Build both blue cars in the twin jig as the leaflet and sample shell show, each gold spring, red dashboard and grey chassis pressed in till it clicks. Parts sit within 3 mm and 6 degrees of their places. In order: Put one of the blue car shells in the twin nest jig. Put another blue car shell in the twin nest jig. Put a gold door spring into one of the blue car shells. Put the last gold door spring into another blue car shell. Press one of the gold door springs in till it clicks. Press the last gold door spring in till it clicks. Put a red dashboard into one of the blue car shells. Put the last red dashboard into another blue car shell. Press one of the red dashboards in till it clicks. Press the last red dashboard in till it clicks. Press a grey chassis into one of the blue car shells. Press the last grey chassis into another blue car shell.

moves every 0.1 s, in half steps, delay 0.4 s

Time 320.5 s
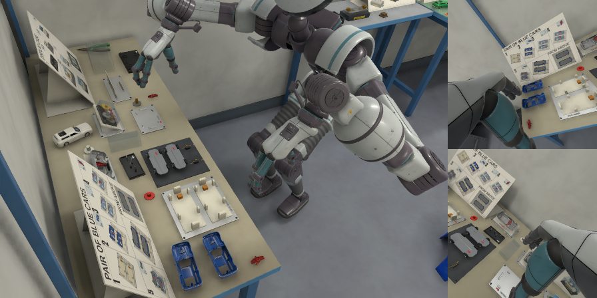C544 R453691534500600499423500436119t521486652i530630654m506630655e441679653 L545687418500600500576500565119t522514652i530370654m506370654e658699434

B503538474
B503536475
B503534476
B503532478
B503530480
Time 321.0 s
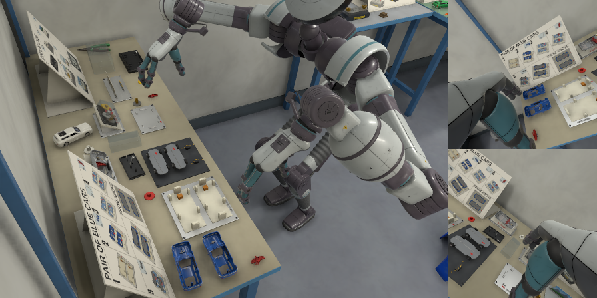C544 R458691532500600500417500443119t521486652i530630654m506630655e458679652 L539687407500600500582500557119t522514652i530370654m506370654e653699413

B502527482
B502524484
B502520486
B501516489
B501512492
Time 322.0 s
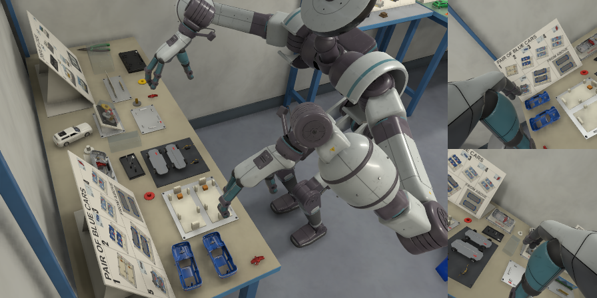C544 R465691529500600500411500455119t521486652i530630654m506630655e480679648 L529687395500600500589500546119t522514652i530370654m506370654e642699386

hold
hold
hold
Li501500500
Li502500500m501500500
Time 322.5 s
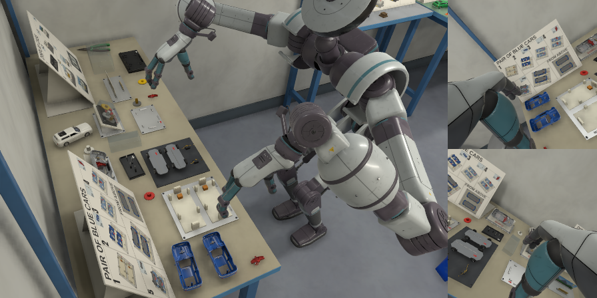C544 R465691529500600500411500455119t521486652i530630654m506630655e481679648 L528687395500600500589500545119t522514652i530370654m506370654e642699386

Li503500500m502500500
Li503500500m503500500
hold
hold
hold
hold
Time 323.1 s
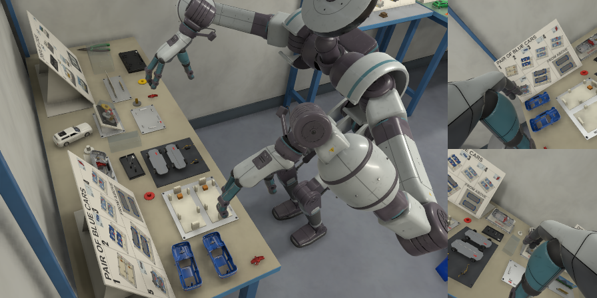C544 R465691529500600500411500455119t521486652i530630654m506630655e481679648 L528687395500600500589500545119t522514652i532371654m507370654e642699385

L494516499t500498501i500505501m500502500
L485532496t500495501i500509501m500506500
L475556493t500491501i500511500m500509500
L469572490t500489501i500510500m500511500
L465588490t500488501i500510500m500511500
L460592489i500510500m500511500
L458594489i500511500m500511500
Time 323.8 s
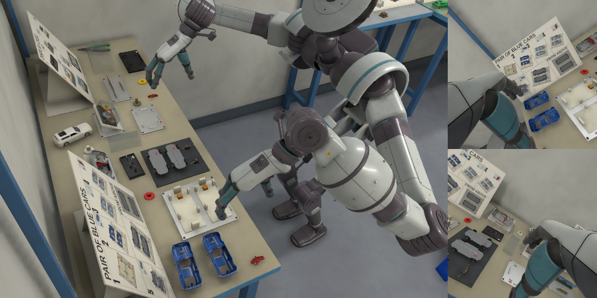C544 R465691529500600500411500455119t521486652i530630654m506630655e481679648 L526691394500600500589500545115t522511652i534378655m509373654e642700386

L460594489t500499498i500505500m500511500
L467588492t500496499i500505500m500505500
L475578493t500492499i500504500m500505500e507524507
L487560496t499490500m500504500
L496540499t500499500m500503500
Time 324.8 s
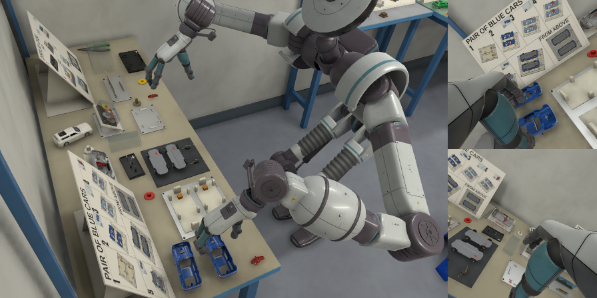C544 R465691529500600500411500455119t521486652i530630654m506630655e481679648 L512730391501600500589499545071t521490653i533399655m509398654e642714389

L500516502
L500532502500504500500
L500548502
L500554502
L500548502500502500500
L500534500
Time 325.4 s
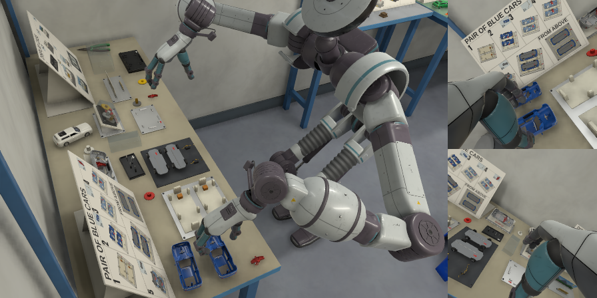C544 R465691529500600500411500455119t521486652i530630654m506630655e481679648 L512731391500600500590500544067t522486653i534399655m509398655e643715390

L500518500
hold
hold
hold
Lt500496500i500504500m500504500
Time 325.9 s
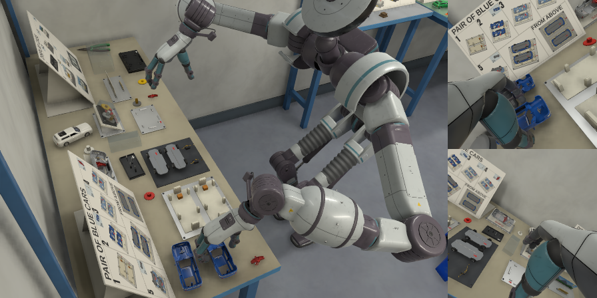C544 R465691529500600500411500455119t521486652i530630654m506630655e481679648 L512742391500600500591500542067t522486653i534399655m509398655e646718391

Lt500493500i500507500m500507500
Lt500490500i500510500m500510500
Lt500494500i500506500m500507500
Li500501500m500502499
Lt500492499i500502500m500503499
Lt501486498i499505499m500505498
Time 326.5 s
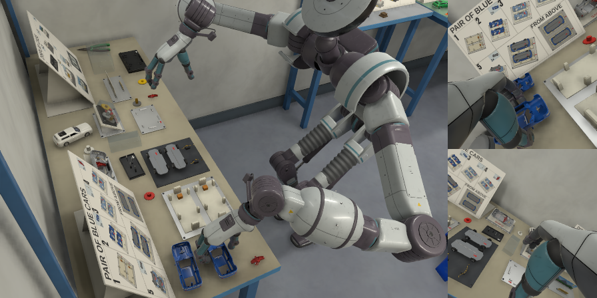C544 R465691529500600500411500455119t521486652i530630654m506630655e481679648 L512743391500600500591500542058t522482653i534403655m509403655e646718391

hold
Lt501486498i499508499m500508498
hold
hold
L500482500
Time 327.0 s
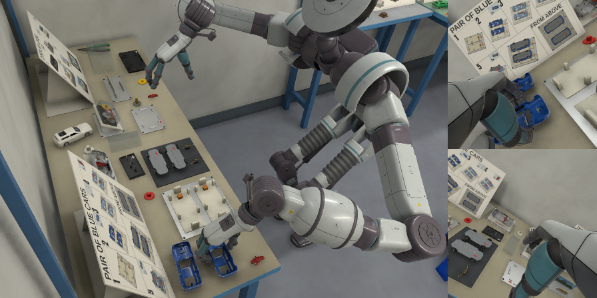C544 R465691529500600500411500455119t521486652i530630654m506630655e481679648 L512743391500600500591500542051t522477653i534406655m509406655e646718391

L500462500
L500436500
L500420504
L496410519
L493414541e459480491
L489444572500498500500
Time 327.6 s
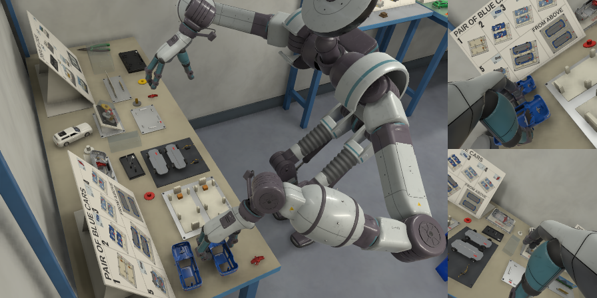C544 R465691529500600500411500455119t521486652i530630654m506630655e481679648 L512738391500600500591500542051t522478653i533407655m509407654e646717391

L486474596
L483496609500498498500
L481500611500498498500
L481500611
L483502611500498500500
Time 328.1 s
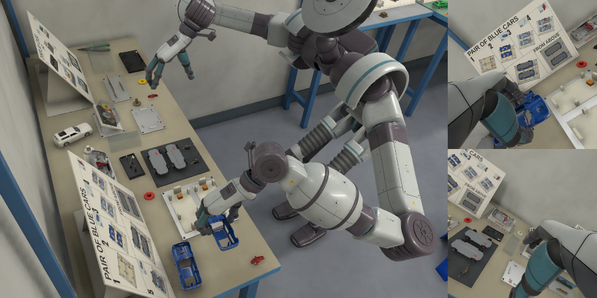C544 R465691529500600500411500455119t521486652i530630654m506630655e481679648 L511720402500600500590500543051t522478653i533407655m509407654e637713389

L483508607e430518519
L484518599
L488540570502500498500
L495560539
L497558512
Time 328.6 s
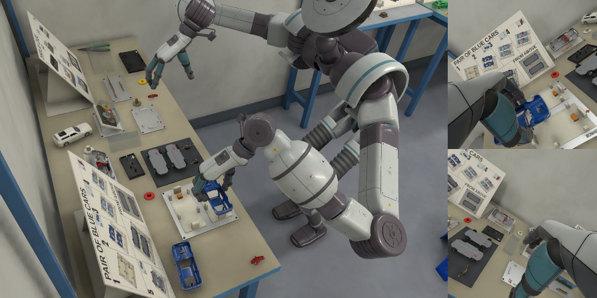C544 R465691529500600500411500455119t521486652i530630654m506630655e481679648 L507720430500600499589501545051t522478653i533407655m509407654e621720392

L500542504
L502522500
hold
hold
hold
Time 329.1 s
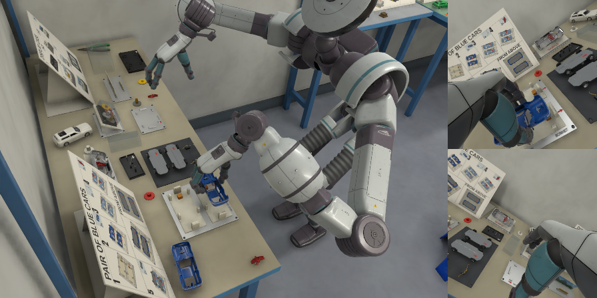C544 R465691529500600500411500455119t521486652i530630654m506630655e481679648 L505731443501600500589500545051t522478653i533407655m509407654e613726396

hold
L500504500
L498508498
L498510498502498498500
L500510498
L500510500502500500500
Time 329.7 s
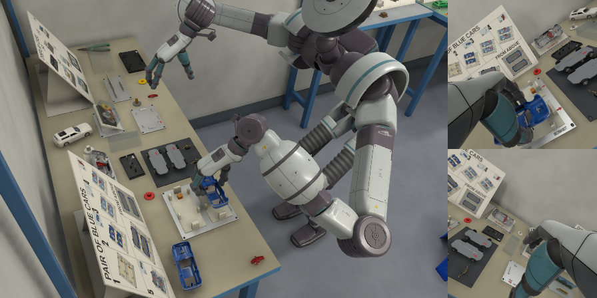C544 R465691529500600500411500455119t521486652i530630654m506630655e481679648 L505733443501600500589500545051t522478653i533407655m509407654e615727397

L500510498
L500510498
L500510500
L500510502
L500510500
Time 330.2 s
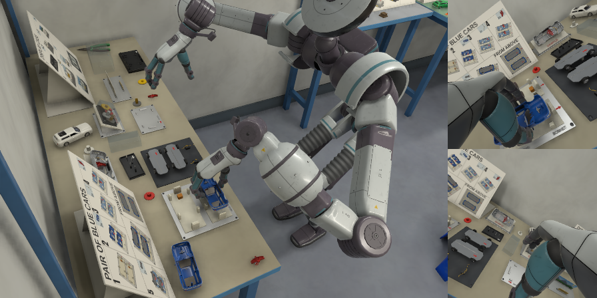C544 R465691529500600500411500455119t521486652i530630654m506630655e481679648 L505736443501600501589498545051t522478653i533407655m509407654e615729397

L500510500
L500510500
L500510500
L500508500
L500506500t500486498i500507499m500507499
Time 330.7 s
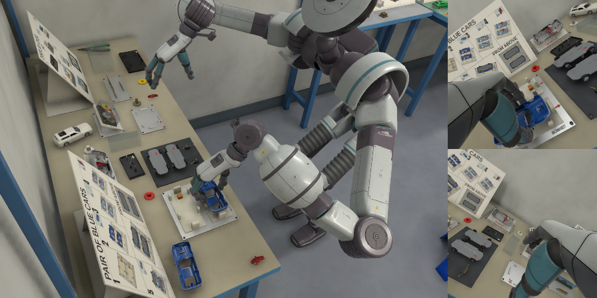C544 R465691529500600500411500455119t521486652i530630654m506630655e481679648 L505738442501600501589498545051t522478653i533407655m509407654e617730397

L500504500
hold
hold
hold
Lt500493499i500504499m500503499
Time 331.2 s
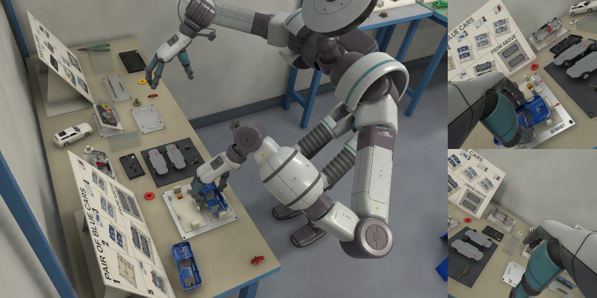C544 R465691529500600500411500455119t521486652i530630654m506630655e481679648 L505740442501600501589498545051t522478653i534407655m509407654e618731398

Lt500499500i499500500m500501500
Lt500501500i500499500m500499500
Li500499500
Lt500501500i500499500m500499500
Li500498500m500498500
Lt500504500i500496500m500495500
Lm500496500
Lt500502500m500498500
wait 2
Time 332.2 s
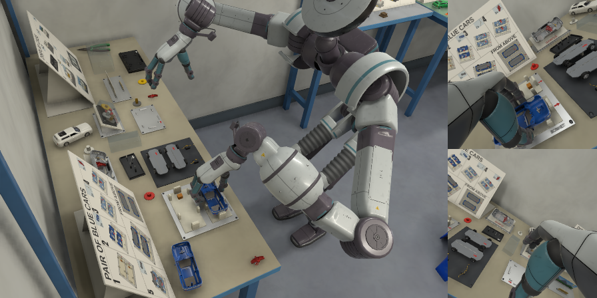C544 R465691529500600500411500455119t521486652i530630654m506630655e481679648 L505741442501600501589498545055t522480653i534405655m509405655e618731398

hold
L500486500t500503500i500497500m500497500
L500470500e487482494
L500450502
L500438496
L493434473500502500500
L485440441
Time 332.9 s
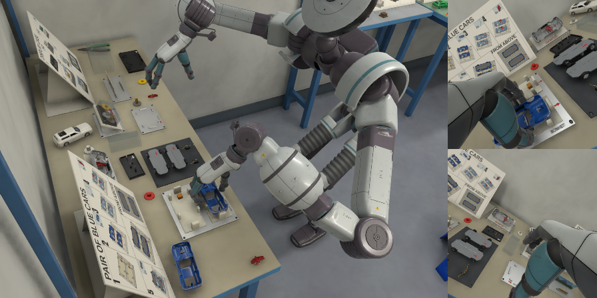C544 R465691529500600500411500455119t521486652i530630654m506630655e481679648 L505740442501600501589498545062t522483653i534401655m509401655e617730398

L481464414500504500500
L477486398500506500500
L475500392500506500500
L475502392498504502500e527482489
L475500394498504502500
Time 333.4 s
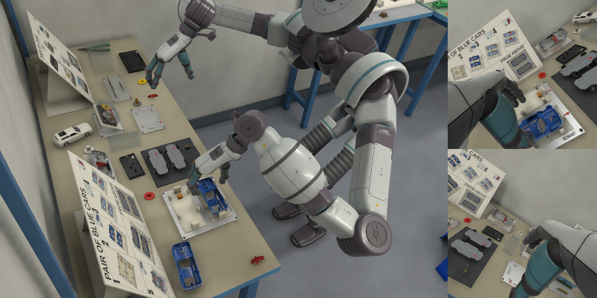C544 R465691529500600500411500455119t521486652i530630654m506630655e481679648 L503725437501600501589498545067t522486653i534399655m509398655e614723395

L475500394498506502500
L475500392
L475504394498504502500
L476508402498504502500
L480516416498504502500
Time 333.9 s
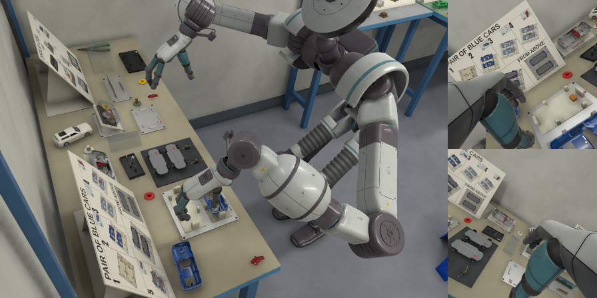C544 R465691529500600500411500455119t521486652i530630654m506630655e481679648 L497724410502600501592498540067t522486653i534399655m509398655e619718392

L487526447
L493530475498502502500
L497522494
hold
hold
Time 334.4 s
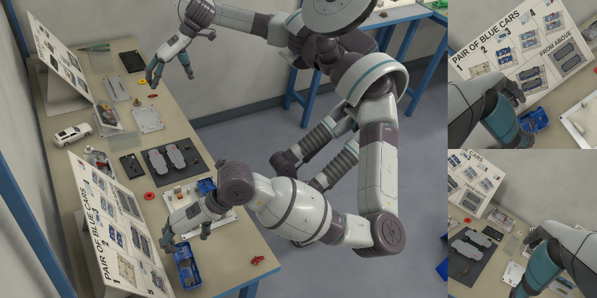C544 R465691529500600500411500455119t521486652i530630654m506630655e481679648 L490725385501600501593499536067t522486653i534399655m509398655e618717392

hold
hold
hold
L500518500
L500536498500502500500
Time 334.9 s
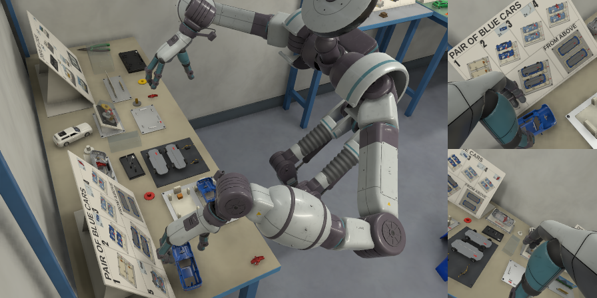C544 R465691529500600500411500455119t521486652i530630654m506630655e481679648 L490729381500600500594500535067t522486653i534399655m509398655e619718392

L500552498500504500500e514512502
L500556498
L500548500
L500536500
L500518500
hold
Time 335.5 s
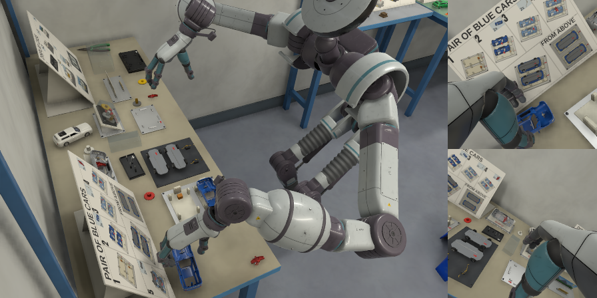C544 R465691529500600500411500455119t521486652i530630654m506630655e481679648 L490735381500600500594500534067t522486653i534399655m509398655e621720392

hold
hold
Lt500496500i500504500m500504500
Lt500492500i500507500m500508500
Lt500489500i500510500m500510500
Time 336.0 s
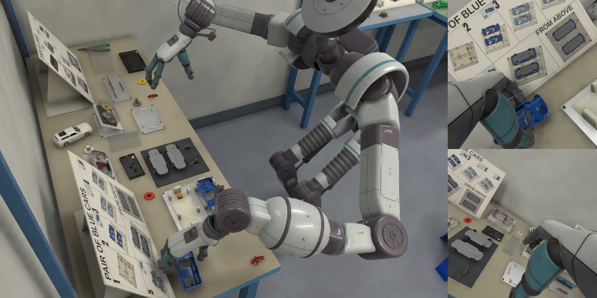C544 R465691529500600500411500455119t521486652i530630654m506630655e481679648 L490743381500600500594500534067t522486653i534399655m509398655e623723393

Lt500499500i500502500m500501500
Lt500498500i499500500m500501499
Lt500493499i499502500m500503499
Lt501485498i499507499m500508498
hold
Lt501486498i500508499m500508498
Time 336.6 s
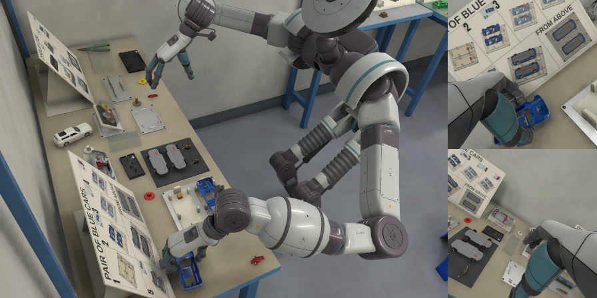C544 R465691529500600500411500455119t521486652i530630654m506630655e481679648 L490743381500600500594500534054t522480654i534405655m509405655e623723393

L500500500
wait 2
L500484500
L500464500
L500436500
L500420504
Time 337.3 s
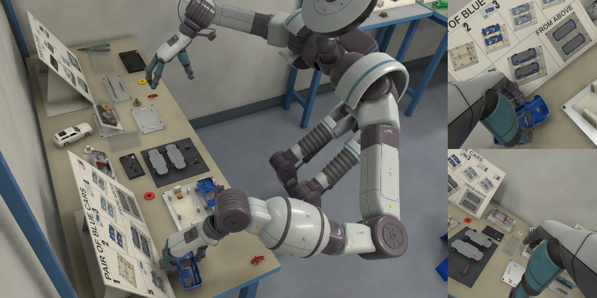C544 R465691529500600500411500455119t521486652i530630654m506630655e481679648 L490743381500600500594500534051t522478653i534407655m510407654e623723393

L498410518
L495414539500498498500
L490442570500494498500e470482500
L490474596500492500500
L489496608500492500500
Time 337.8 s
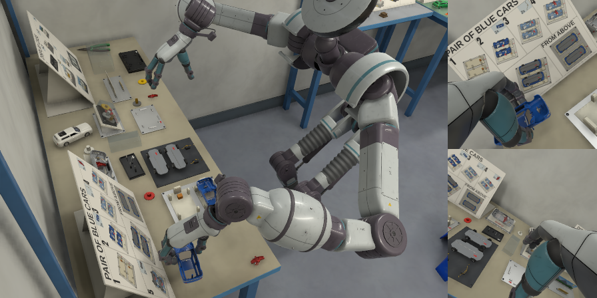C544 R465691529500600500411500455119t521486652i530630654m506630655e481679648 L490730382500600500594500534051t522478653i534407655m510407654e621719392

L487500610500492500500
L487500608500492498500
L487500608500492498500
L489508606500492498500e452514518
L490518598502494500500e458516519
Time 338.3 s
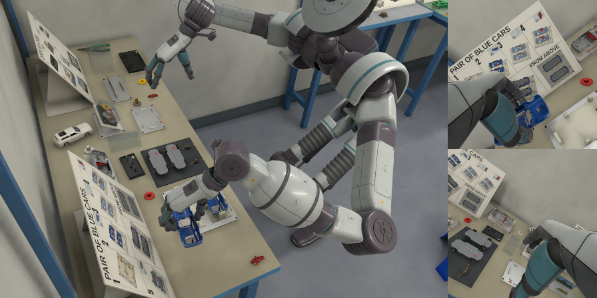C544 R465691529500600500411500455119t521486652i530630654m506630655e481679648 L487720403500600500592501539051t522478653i534407655m510407654e613717393

L492540567502496500500
L494558537
L498558514
L500542504500500500500
L502520500
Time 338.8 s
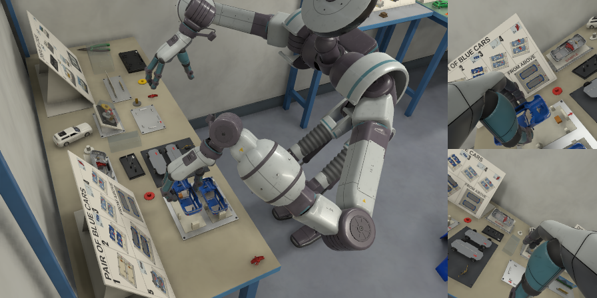C544 R465691529500600500411500455119t521486652i530630654m506630655e481679648 L485722429500600500589500545051t522478653i534407655m510407654e601721397

L502508502
L500500500
hold
hold
L500502500
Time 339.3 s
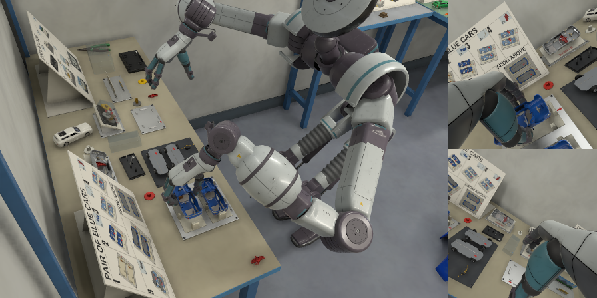C544 R465691529500600500411500455119t521486652i530630654m506630655e481679648 L484733432500600500589500546051t522478653i534407655m510407654e602727400

L500506498
L500510498500500498500
L500510498
L498510500
L500510500
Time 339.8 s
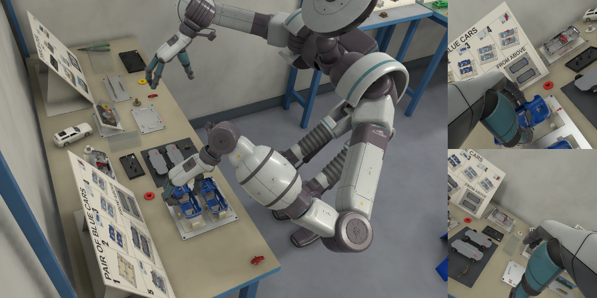C544 R465691529500600500411500455119t521486652i530630654m506630655e481679648 L484734432500600500589500546051t522478653i534407655m510407654e603727400

L500510500
L500510500
L500512500
L500512500
L500510500
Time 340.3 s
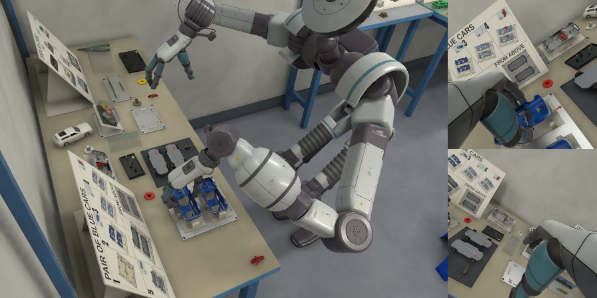C544 R465691529500600500411500455119t521486652i530630654m506630655e481679648 L484736432501600500589499546051t522478653i534407655m510407654e603728400

L500508500
L500508500
L500508500
L500508500
hold
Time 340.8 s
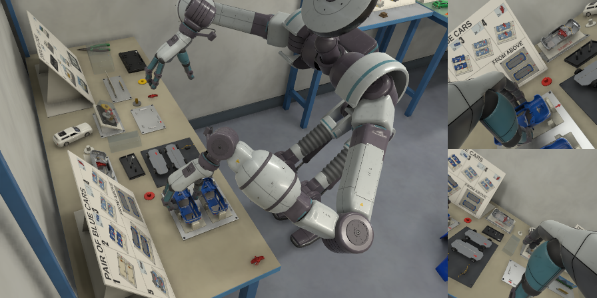C544 R465691529500600500411500455119t521486652i530630654m506630655e481679648 L484739432501600500589499546051t522478653i534407655m510407654e604729400

L500502500
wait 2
L500502500t501493499i500504499m499504499
Lt500501500i500501500m500501500
Li500499500m500499500
hold
Lt500501500i500498500m500498500
hold
Lt500503500i500496500m500496500
